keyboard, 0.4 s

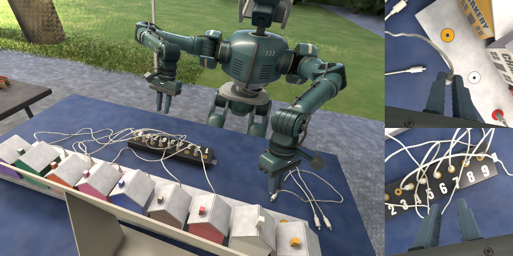R -85 426 653, -11 98 -18, -89 -1 45, 24. L 273 474 348, 10 97 -20, -89 0 -46, 11. Base. Camera 597, 4 62 79, 100 -7 0

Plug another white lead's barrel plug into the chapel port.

L> a29 f4 s8 k13 e19 l4 x11
